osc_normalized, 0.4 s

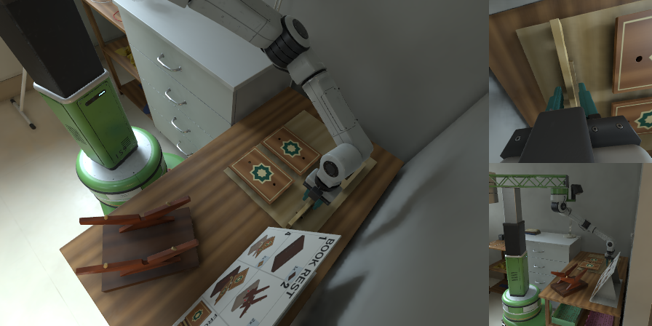R 817 56 54, 0 0 -100, -95 30 0, 32. Base. Camera 728 -381 776, -19 52 -83, 88 47 9

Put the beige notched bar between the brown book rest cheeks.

[0.001, 0.000, -0.099, 0.000, 0.000, 0.000, 0.32, 0.000, 0.000, 0.000]
